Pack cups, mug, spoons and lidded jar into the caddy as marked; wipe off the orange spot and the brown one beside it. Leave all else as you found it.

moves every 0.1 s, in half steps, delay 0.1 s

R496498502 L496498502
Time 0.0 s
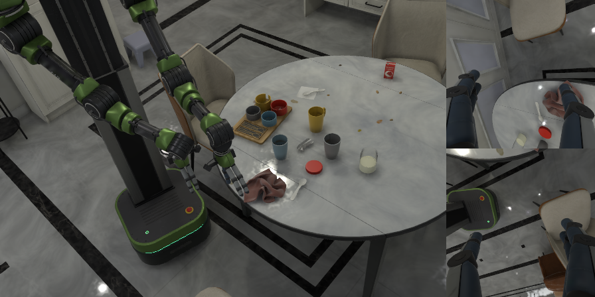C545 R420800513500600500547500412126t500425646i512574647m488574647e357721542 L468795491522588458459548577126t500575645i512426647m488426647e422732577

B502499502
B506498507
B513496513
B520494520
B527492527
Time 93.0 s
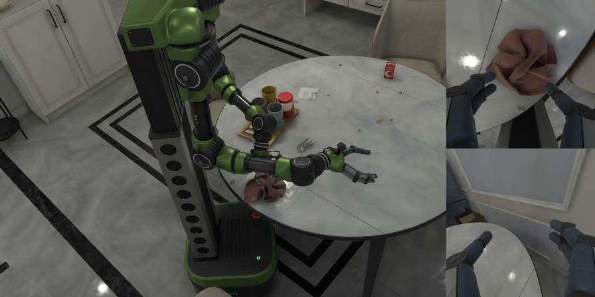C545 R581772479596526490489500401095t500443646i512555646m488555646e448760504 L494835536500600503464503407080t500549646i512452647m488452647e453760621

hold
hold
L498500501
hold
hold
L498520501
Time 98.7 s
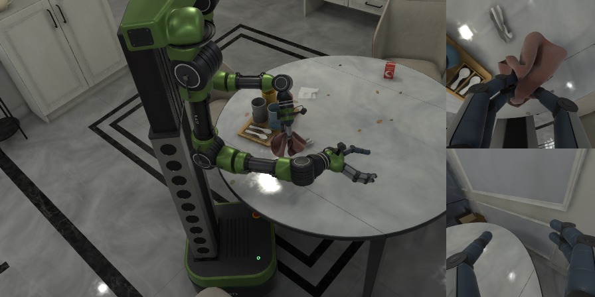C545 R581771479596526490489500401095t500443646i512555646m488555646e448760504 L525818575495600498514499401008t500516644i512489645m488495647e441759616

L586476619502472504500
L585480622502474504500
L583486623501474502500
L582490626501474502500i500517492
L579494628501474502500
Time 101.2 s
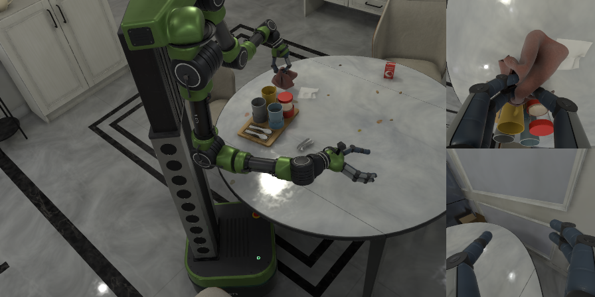C545 R581771479596526490489500401095t500443646i512555646m488555646e448760504 L526826697494599484593500462006t500516644i512490644m488495647e475755638

L359534472496464502500
L366538455496462502500
L384544450496462502500
L415552457496466502500
L449560473498474501500
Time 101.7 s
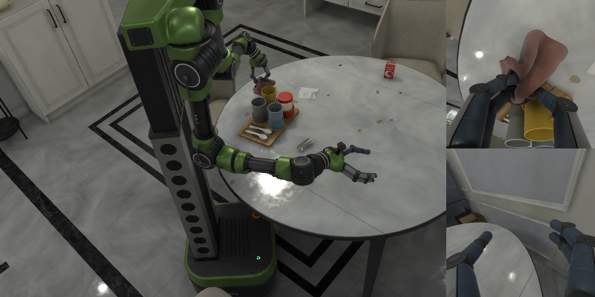C545 R581771479596526490489500401095t500443646i512555646m488555646e448760504 L500834691498598480599499487006t500516644i512491644m488495647e463760625

L474570487499484503500
L491572496
L497566499
L500552500500498500500
L499538498
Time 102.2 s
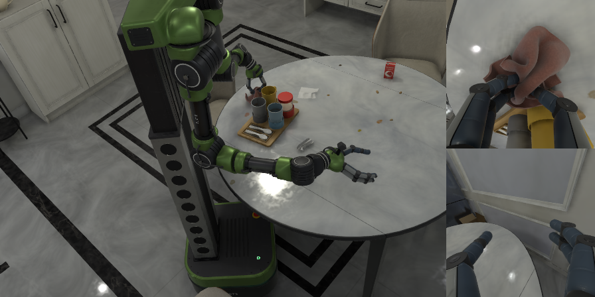C545 R581771479596526490489500401095t500443646i512555646m488555646e448760504 L496848689499598479600500496006t500516644i512491644m488495647e462760623

L497524499
L497512499
hold
hold
hold
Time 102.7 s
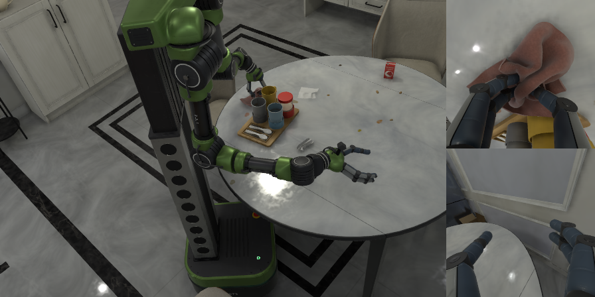C545 R581771479596526490489500401095t500443646i512555646m488555646e448760504 L495852689499598479600500496006t500516644i512491644m488495647e463760626

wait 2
L499502498
L499504498
L499508498
L497510499
L497512499500498500500
L497512499
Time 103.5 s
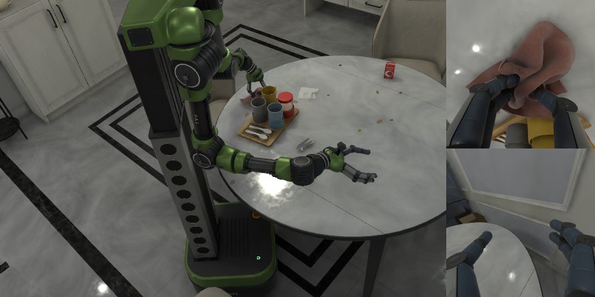C545 R581771479596526490489500401095t500443646i512555646m488555646e448760504 L496853689499598479600500496006t500516644i512491644m488495646e463759626

L499512498
L499498498
hold
hold
hold
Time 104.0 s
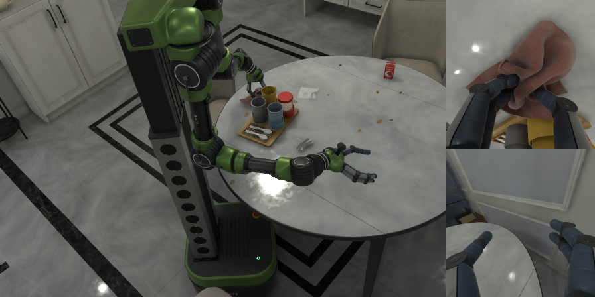C545 R581771479596526490489500401095t500443646i512555646m488555646e448760504 L496853689499598479600500496006t500516644i512491644m488495646e463760626

hold
hold
L484506479
L471510459
L457512439
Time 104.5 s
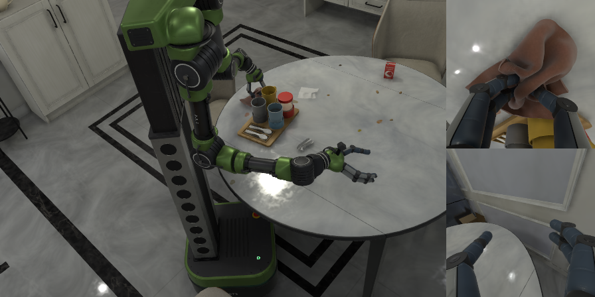C545 R581771479596526490489500401095t500443646i512555646m488555646e448760504 L495853688499598479600500496006t500516644i512491644m488495646e463760625

L457508439
L481508469
L508508507
L533508539
L539508550
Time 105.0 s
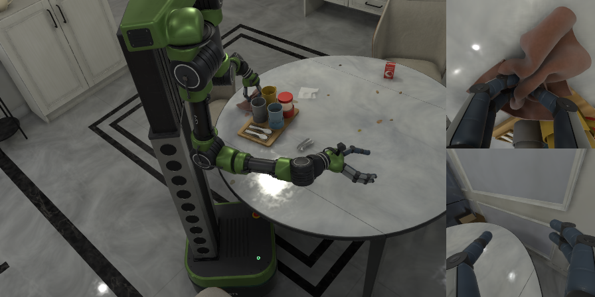C545 R581771479596526490489501401095t500443646i512555646m488555646e448760504 L491854682499598479600500496006t500515644i512491644m488495646e461761617

L520508523
L492508486
L468508454
L461508441
L481506469
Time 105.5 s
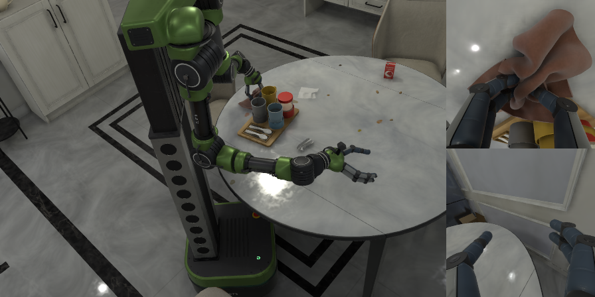C545 R581771479596526490489500401095t500443646i512555646m488555646e448760504 L492854683499598480600500496005t500516644i512491644m488495646e461760621

L508506507
L533508539
L539508551
L520508523
L492506486
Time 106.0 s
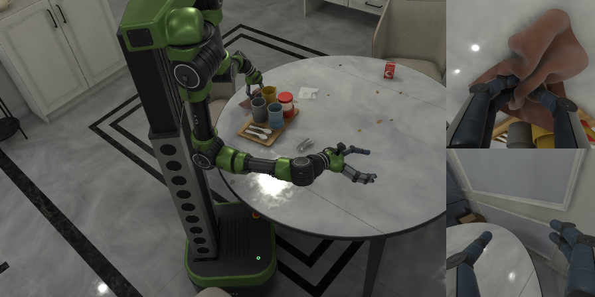C545 R581771479596526490489500401095t500443646i512555646m488555646e448760504 L495854686499598479600500496005t500515644i512491644m488495646e462760622

L467508452
L457508434
L455508426
L459508425
L461508424
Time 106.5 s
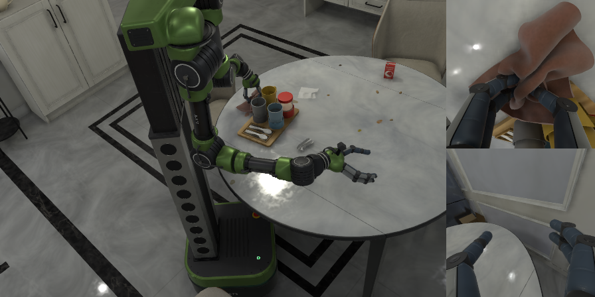C545 R581771479596526490489500401095t500443646i512555646m488555646e448760504 L489853677500598480600500496005t500516644i512491644m488495646e460761614

L461508424
L455508422
L451508422
L447508420
L451508427
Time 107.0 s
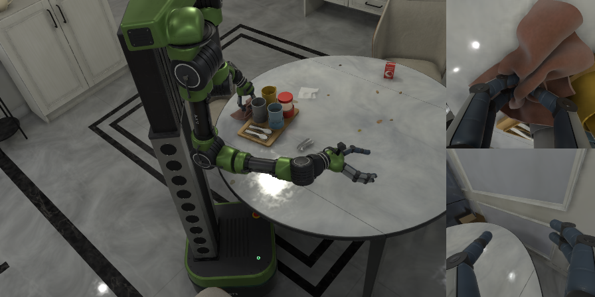C545 R581771479596526490489500401095t500443646i512555646m488555646e448760504 L481853663500598480600500497005t500516644i512491644m488495646e459760599

L479506466
L513506511
L540508549
L547508561
L522508527
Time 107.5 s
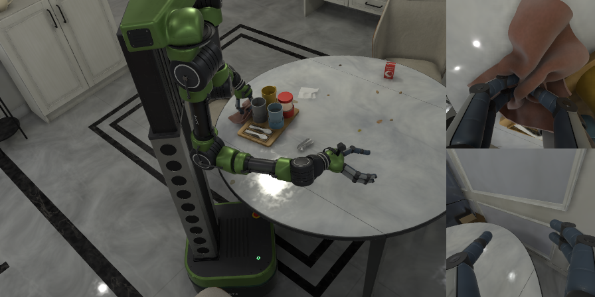C545 R581771479596526490489501401095t500443646i512555646m488555646e448760504 L480854660499598479600500496005t500515644i512491644m488495646e459760595

L489506483
L463508445
L456508433
L481508465
L512508509
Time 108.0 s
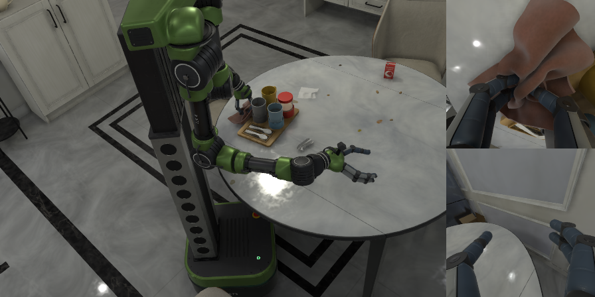C545 R581771479596526490489500401095t500443646i512555646m488555646e448760504 L478854657500598480600500497005t500516644i512491644m488495646e459759593

L539508550
L547506561
L523508529
L490508482
L463508445
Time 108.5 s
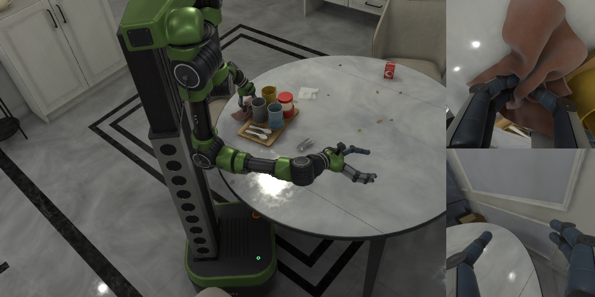C545 R581771479596526490489500401095t500443646i512555646m488555646e448760504 L483854663499598479600500496005t500515644i512491644m488495646e458760599

L453508430
L461506441
hold
hold
hold
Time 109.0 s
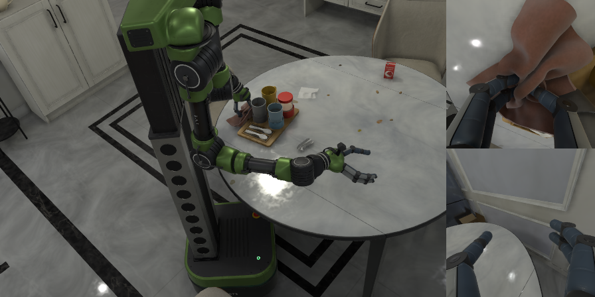C545 R581771479596526490489501401095t500443646i512555646m488555646e448760504 L477853653500598480600500497005t500516644i512491644m488495646e460758590

hold
hold
L498484496
L496460497
L497432499
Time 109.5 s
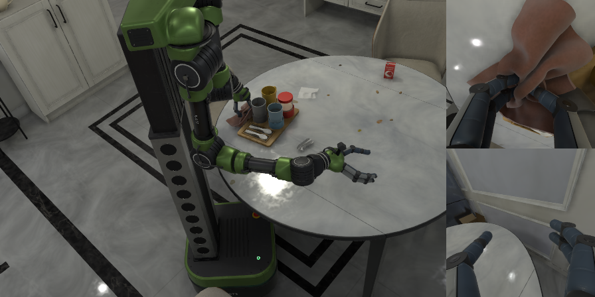C545 R581771479596526490489500401095t500443646i512555646m488555646e448760504 L477852653499598479600500496006t500516644i512491644m488495646e460758589

L497416499498500501500
L492416490489508506500
L484422479478516514500
L473434455469526522500
L466444434463534529500
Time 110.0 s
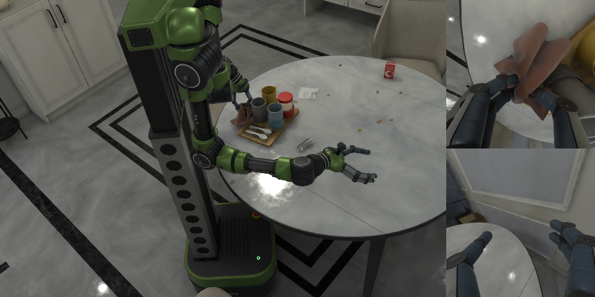C545 R581771479596526490489500401095t500443646i512555646m488555646e448760504 L475837651494596473600504491006t500515644i512491644m488495647e459757585

L478454414463540532500
L497460406464544534500
L525464404465546533500
L548464405469550531500
L566464404474552528500
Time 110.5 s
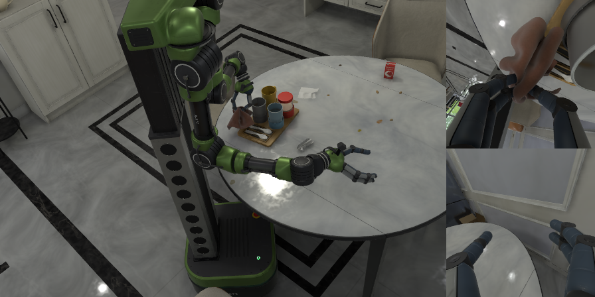C545 R581771479596526490489500401095t500443646i512555646m488555646e448760504 L473827633463583458590520460005t500514643i512489645m488495647e452757584

L576462401479554525500
L578462393487556518500
L575462384494556510500
L564466371501556497500
L552474362505554488500i500519491
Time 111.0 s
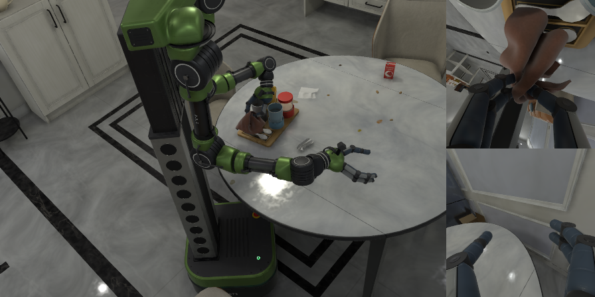C545 R581771479596526490489500401095t500443646i512555646m488555646e448760504 L488820612436571471564527428005t500513643i512487646m488495647e440758597

L536488353506552478500
L521502352505550472500
L509516349502548467500
L501524351500546463500
L497532353497546461500
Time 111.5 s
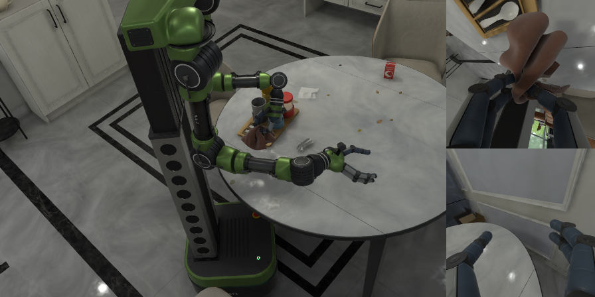C545 R581771479596526490489500401095t500443646i512555646m488555646e448760504 L494819584442582499537525411005t500513642i512487646m488495647e435758613

L496534354494548460500
L495536357490548460500
L495536361487550459500
L493536367482550459500
L494536376480550459500
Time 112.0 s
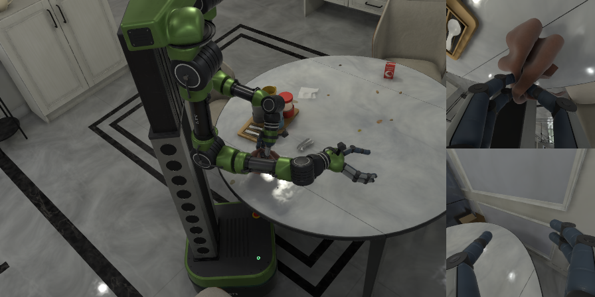C545 R581771479596526490489500401095t500443646i512555646m488555646e448760504 L494826556468594512510516402005t500513643i512487646m488496646e445759623

L492536390477550462500
L494538410475550463500
L495542437477546470500
L495548462479538478500
L497558481485524485500
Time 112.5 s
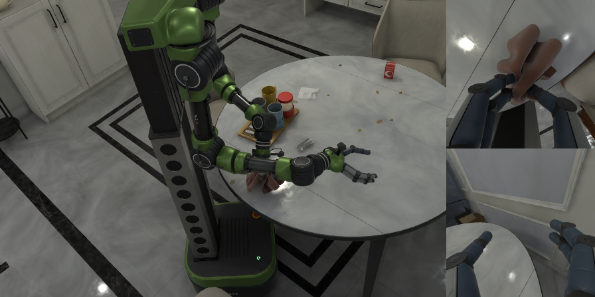C545 R581771479596526490489500401095t500443646i512555646m488555646e448760504 L494834537495600505479504402004t500513643i512487646m488496646e453760621

L499566494
L499564498
L500554500
L500540500
L498530501
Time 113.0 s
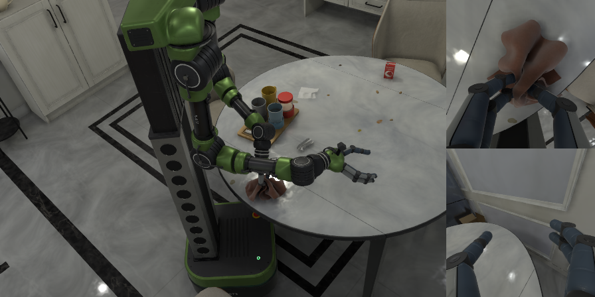C545 R581771479596526490489500401095t500443646i512555646m488555646e448760504 L494847535500600500472500404004t500513643i512487646m488496646e454760619

L498518501
L498508501499502498500
hold
hold
L498500501500502500500
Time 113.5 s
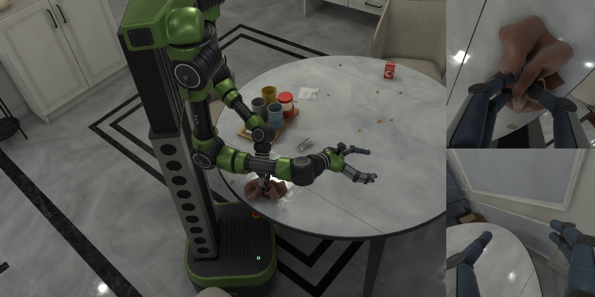C545 R581771479596526490489500401095t500443646i512555646m488555646e448760504 L494850535500600500471500404004t500513643i512487646m488496646e455760618

hold
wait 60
L498496501t500479490i500519491
L498494501t500491496i500507496m500506496
L498492501t500519504i500480502m500474503
L498492501t500541504i500464502m500457503
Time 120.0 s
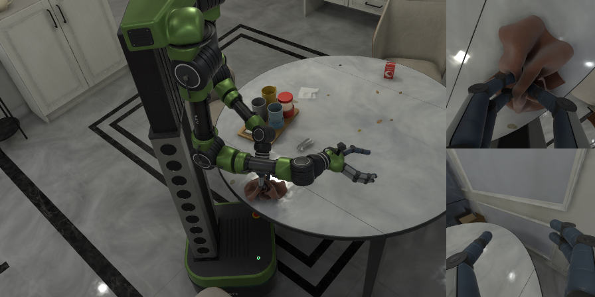C545 R581771479596526490489500401095t500443646i512555646m488555646e448760504 L494849535500600500471500404005t500514643i512486646m488496646e455760618

L498492501t500544502i500458500m500450500
L498490501t500531498i500469497m500465497
L498490501t500513498i500485498m500482497
L498484501t500503499i500496499m500494498
L498470501
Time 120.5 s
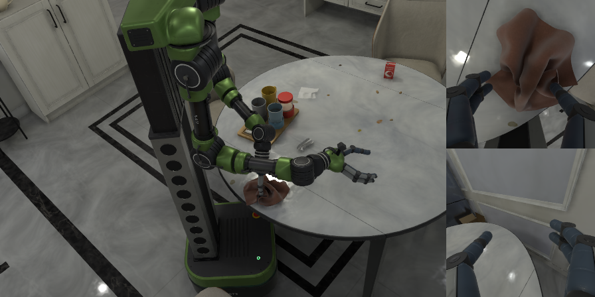C545 R581771479596526490489500401095t500443646i512555646m488555646e448760504 L494848535500600500471500404100t500559646i512442647m488444647e454760619

L498450501
L498432501
L498420501
L497416499
L498416501
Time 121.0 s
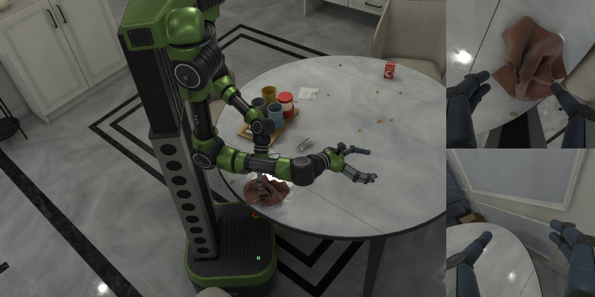C545 R581771479596526490489500401095t500443646i512555646m488555646e448760504 L494838535500600500471500404100t500559645i512442647m488442646e453760621

L498422501
L498434501
L498456501
hold
hold
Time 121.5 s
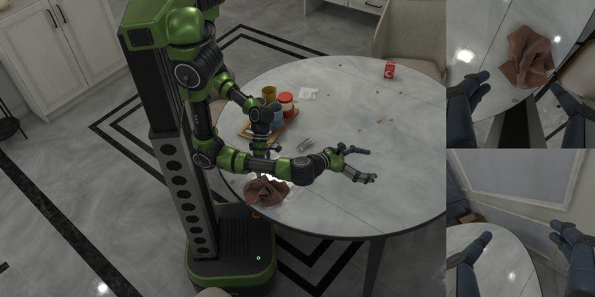C545 R581771479596526490489500401095t500443646i512555646m488555646e448760504 L494823535500600500471500404100t500559645i512442647m488442646e451760624

hold
hold
hold
hold
hold
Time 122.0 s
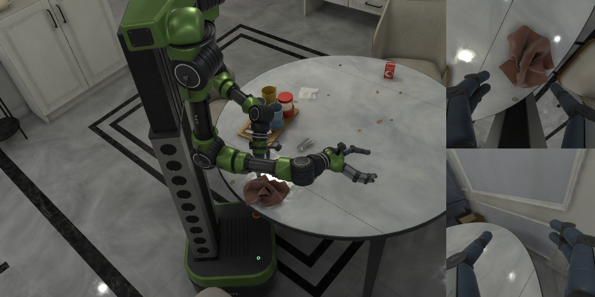C545 R581771479596526490489500401095t500443646i512555646m488555646e448760504 L494822535500600500471500404100t500559645i512442647m488442646e451760624

hold
hold
hold
hold
hold
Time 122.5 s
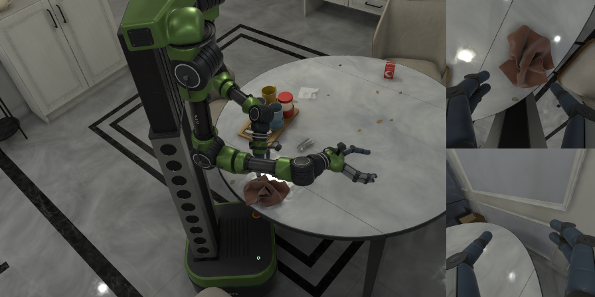C545 R581771479596526490489500401095t500443646i512555646m488555646e448760504 L494822535500600500471500404100t500559645i512442647m488442646e451760624

done
